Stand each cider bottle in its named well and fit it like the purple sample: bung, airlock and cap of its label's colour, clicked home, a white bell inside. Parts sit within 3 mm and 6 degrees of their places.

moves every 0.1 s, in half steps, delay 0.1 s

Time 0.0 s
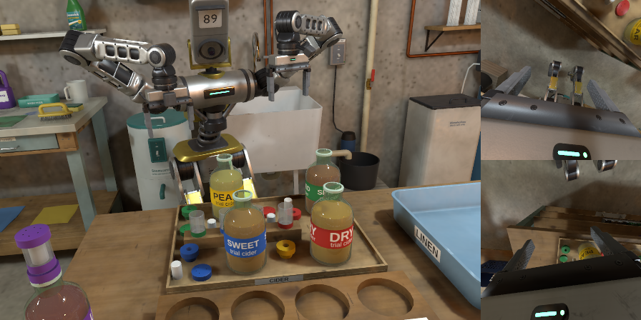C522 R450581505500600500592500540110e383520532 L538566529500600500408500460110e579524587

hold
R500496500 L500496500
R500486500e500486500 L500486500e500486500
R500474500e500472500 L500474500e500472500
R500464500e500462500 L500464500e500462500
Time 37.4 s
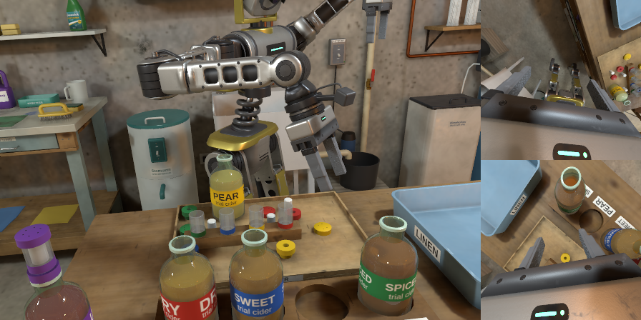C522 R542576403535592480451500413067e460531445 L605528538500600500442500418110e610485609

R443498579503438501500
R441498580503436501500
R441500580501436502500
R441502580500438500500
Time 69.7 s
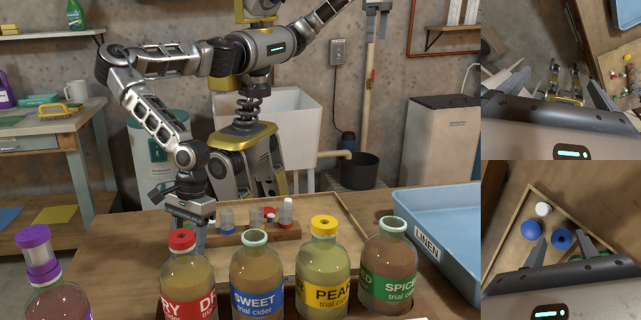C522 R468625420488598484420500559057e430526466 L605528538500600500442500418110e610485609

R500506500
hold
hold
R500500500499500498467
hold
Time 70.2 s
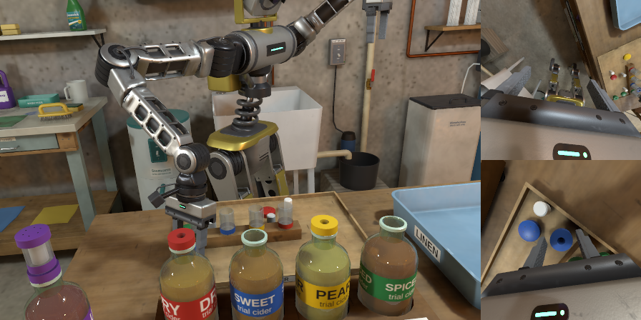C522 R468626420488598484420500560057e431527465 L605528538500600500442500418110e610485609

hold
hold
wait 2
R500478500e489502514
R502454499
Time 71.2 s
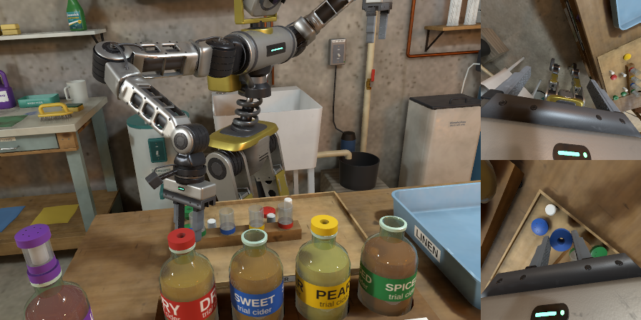C522 R469612418489598484418500557040e427525470 L605528538500600500442500418110e610486609

R545426439500468500500
R547430433500466500500
R550432430500464500500
R552436429498464501500
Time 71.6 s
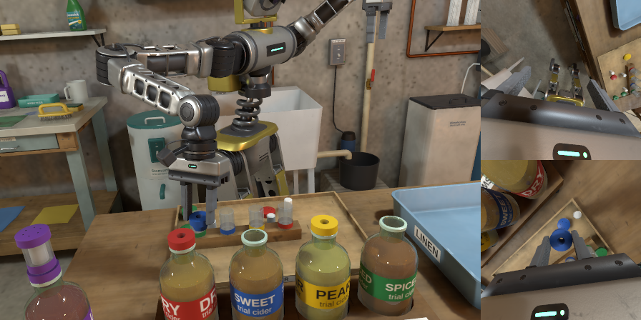C522 R479595405493598482407500537040e432527464 L605528538500600500442500418110e610486609

R552440429498464501500
R551440427500464500500
R553444427500464500500
R555448426498466501500
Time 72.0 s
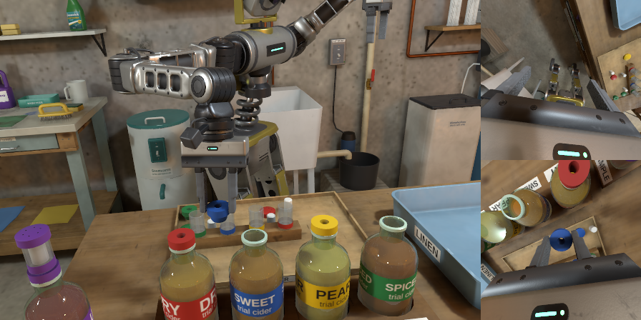C522 R491581390498598481401500510040e444530454 L605528538500600500442500418110e610486609

R550458430497474499500e578500459
R543472440497482499500e575492467 Le501494502
R531494456498490501500
R518512470
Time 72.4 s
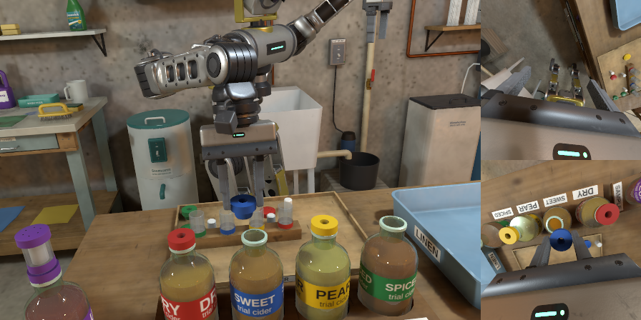C522 R502572375503598481401501489040e461530444 L605528538500600500442500418110e610485609

R509518485
R502516495
R500510500
hold
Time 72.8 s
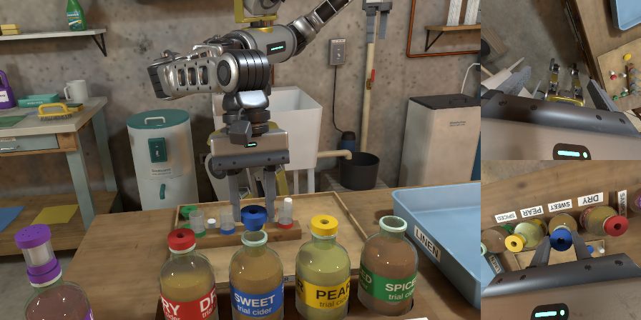C522 R505575371502598480401500488040e466531443 L605528538500600500442500418110e610485609

R498502501
hold
hold
hold
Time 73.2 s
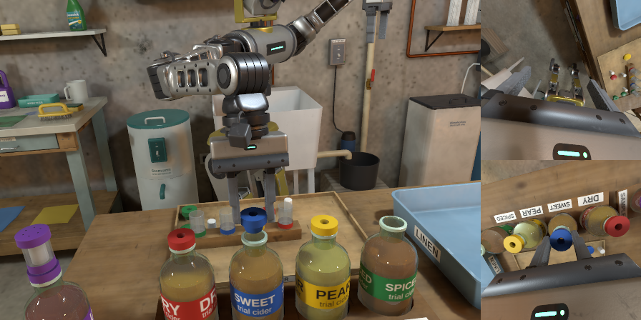C522 R505576371503598480401500488040e466531443 L605528538500600500442500418110e610485609

R500508500
R500516500
R500520500
R500520500
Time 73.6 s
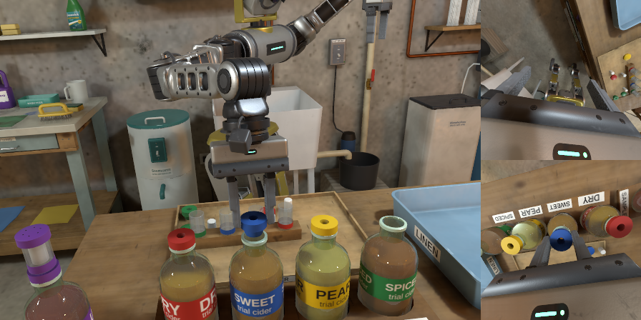C522 R505578371502598480401500488040e466532443 L605528538500600500442500418110e610485609

R498522501
R498524501502498499500
R498532501
R498538501505500502500
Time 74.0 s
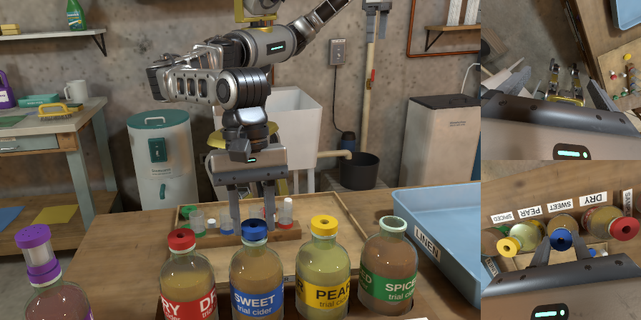C522 R505581371504598480401501487040e465533443 L605528538500600500442500418110e610485609

R498546501508500503500
R498554501
R498548501508500503500
hold
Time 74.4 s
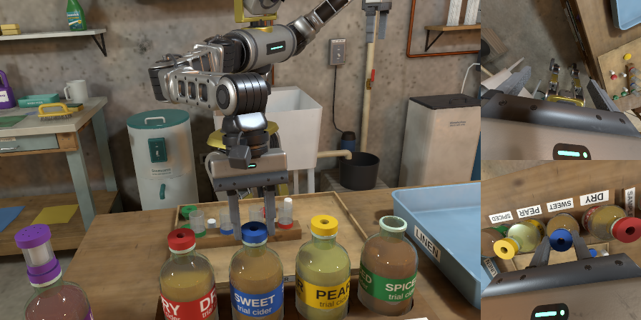C522 R505583371504598481401501487041e466533443 L605528539500600500442500418110e610485609

hold
R498530501505500502500
R500520500503500501500
R500508500500500500500
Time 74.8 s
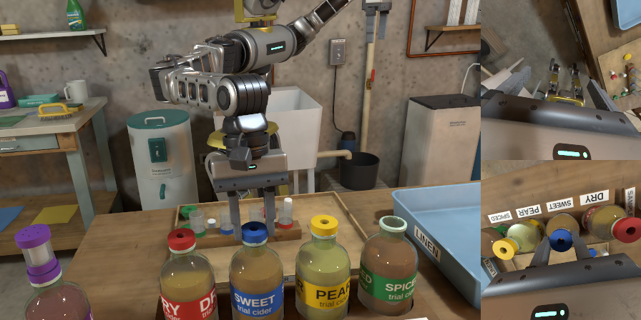C522 R505583371504598481401501487040e466533443 L605528538500600500442500418110e610485609

R500498500500500500516
hold
R500496500
hold
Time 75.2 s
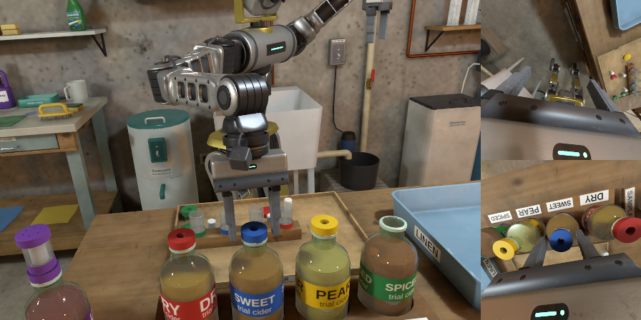C522 R505583371503598481401501487056e466533443 L605528538500600500442500418110e610485609

R500496500
R501478502
R499458507499496498500
R491450524497488499500
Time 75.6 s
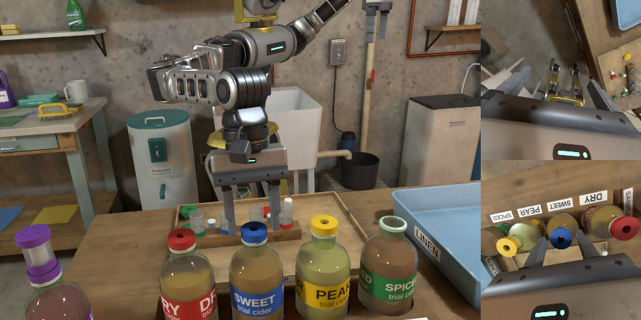C522 R505579371504598481401501487056e465533443 L605528538500600500442500418110e610485609

R481454541498480501500
R475474557497464499500
R473496568497450499500
R473510568495444498500e421494548
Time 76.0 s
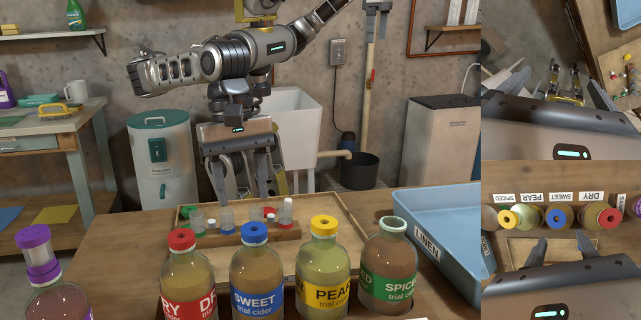C522 R500572381509598480406501466056e454530447 L605528538500600500442500418110e610485609

R477516562495440498500e430496546
R478518560497438497500e440498543
R480520559498438495500e448498545
R480524559498438495500
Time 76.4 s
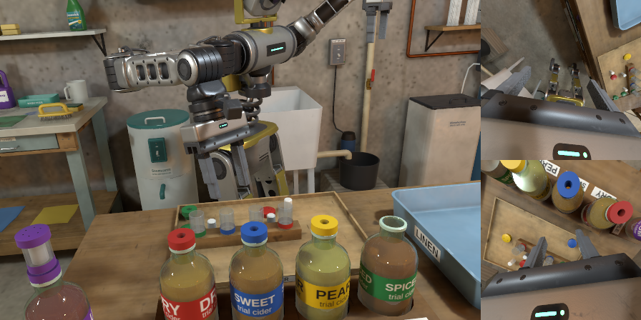C522 R495575395519597482431501428056e439529458 L605528538500600500442500418110e610485609

R479526557498438495500
R479526557498438495500
R479524557498438495500
R479526557498438496500
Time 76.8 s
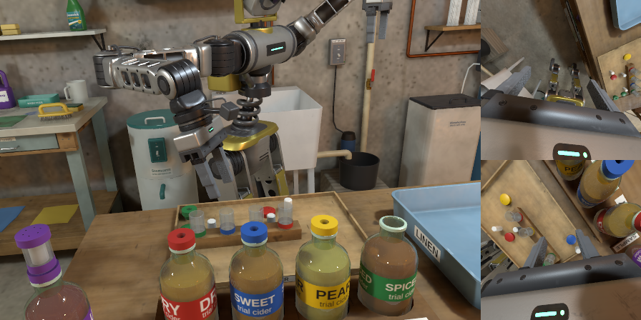C522 R490580408530595492471501404056e429528467 L605528538500600500442500418110e610485609

R479528557500438496500e480506529
R477528558502438495500e480514529
R477528558501438493500
R477528558501438493500
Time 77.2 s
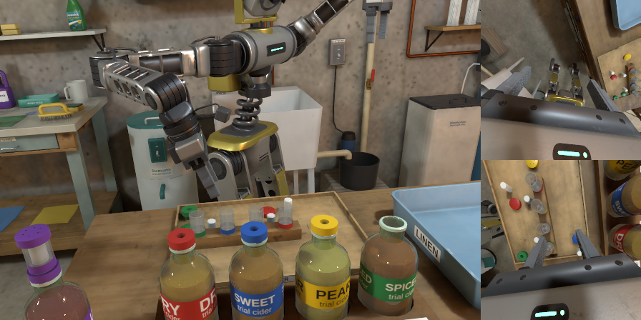C522 R485586421534594507518501402056e424530474 L605528538500600500442500418110e610485609

R477530558502438495500
R475530557503438497500
R474530555503438497500
R475530557505438496500e494506507
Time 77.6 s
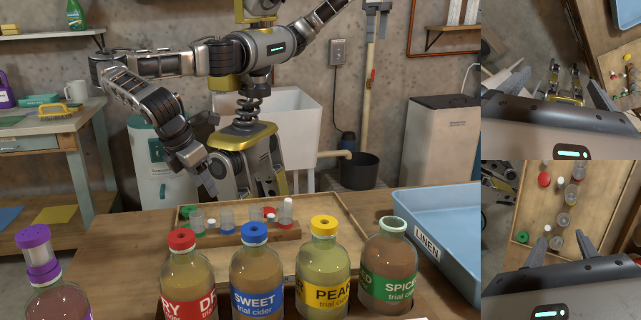C522 R480593434530592524561500421056e422530478 L605528538500600500442500418110e610485609

R473530558505438496500e496506506
R474532555505438496500e497502503
R471532554505438498500
R471532554505438498500
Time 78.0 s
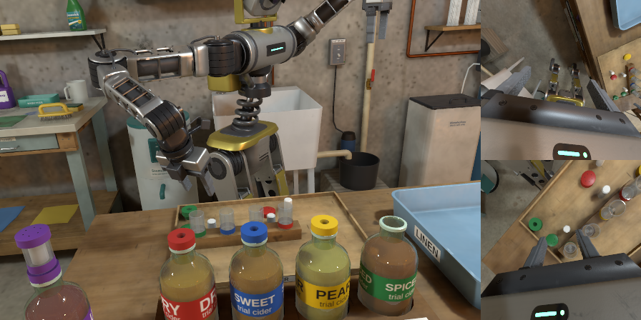C522 R474600446518590539591500458056e421531479 L605528538500600500442500418110e610485609

R472532551505442498500
R483520531504466500500
R496506511501488502500
R500500500500498500500
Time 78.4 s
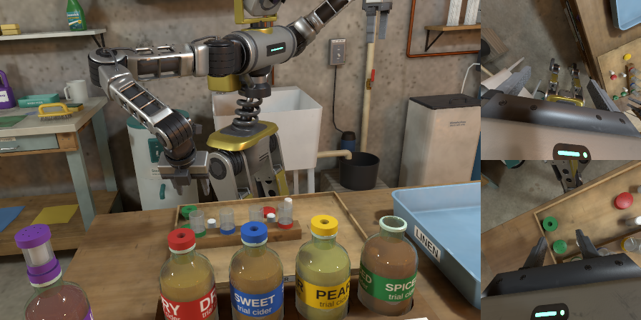C522 R469605455504589546600500490056e421529479 L605528538500600500442500418110e610485609

hold
R500500500
R498504505500498500500
R483522531502478499500e495502509
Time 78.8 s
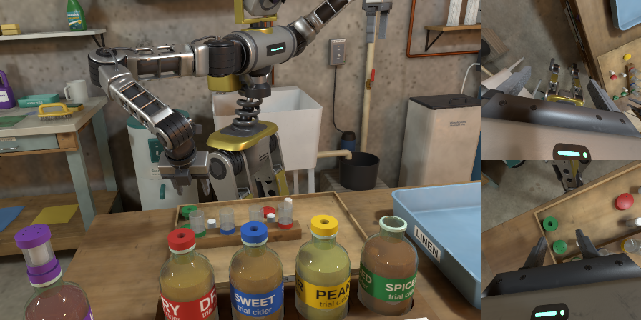C522 R469605455504589546600500491056e421529479 L605528538500600500442500418110e610485609

R470542557503462501500e494502511
R471546559503468501500
R477540547502480499500
R486532528
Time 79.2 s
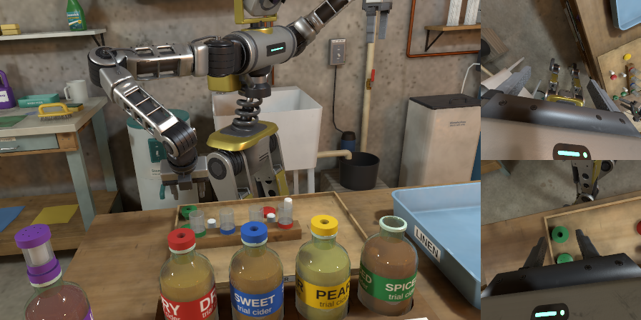C522 R464614466494588547599500512056e420529481 L605528538500600500442500418110e610485609

R494524511500498500500
R499516503
hold
R500502500
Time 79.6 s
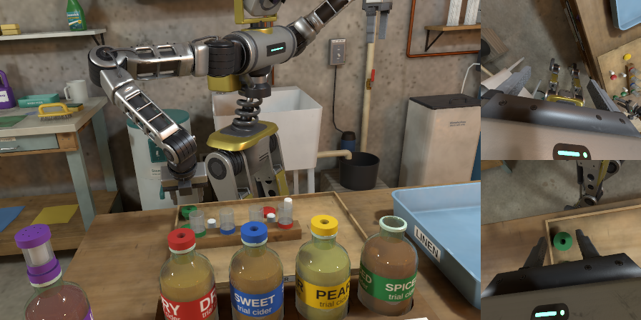C522 R462618468493588547599500515056e420529480 L605528538500600500442500418110e610485609

hold
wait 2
R501514497
R500530496
R500530496
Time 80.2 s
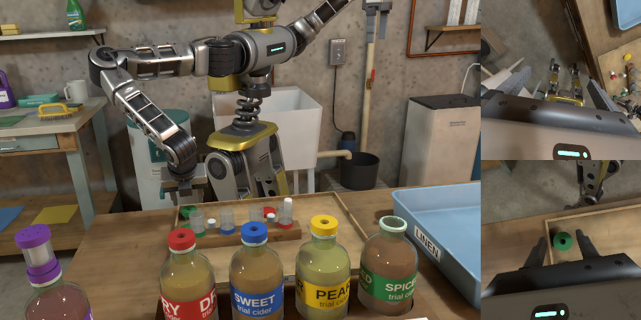C522 R462620468493588547599500515056e421529479 L605528538500600500442500418110e610485609

R501522497
R500514500
R500508500
hold
